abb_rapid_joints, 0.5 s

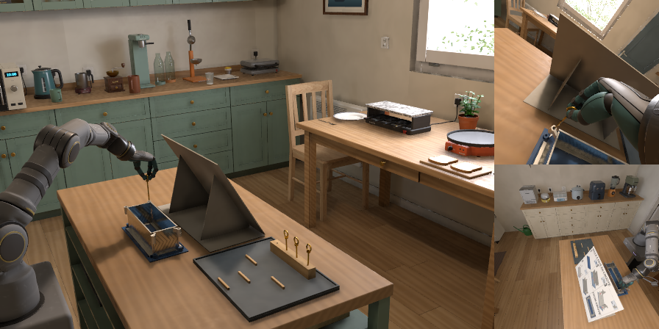R joints -34 48 28 62 -65 51 91, 530 432 165, 13 22 -97, 99 -11 11, 1, tips 12 31 104, 18 43 106, 3 45 105. Torso joints 577. Base. Camera 66 -1125 716, 45 84 -31, 87 -48 -4
MoveAbsJ [-33.6,48.5,27.6,62.2,-65.4,50.8,91.0], vmax, fine, tool0;
g_MoveTo 0.6;
Set_thumb [12.1,30.8,104.2];
Set_index [17.7,43.3,105.6];
Set_middle [3.5,44.8,104.9];
Set_torso [577.4];
Set_base [0.0,0.0,0.0];

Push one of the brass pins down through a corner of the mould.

MoveAbsJ [-34.5,50.8,24.9,65.2,-68.5,46.7,96.7], vmax, fine, tool0;
g_MoveTo 0.0;
Set_thumb [14.1,36.8,102.2];
Set_index [17.4,39.8,104.4];
Set_middle [3.6,43.6,104.4];
Set_base [0.2,0.2,0.0];
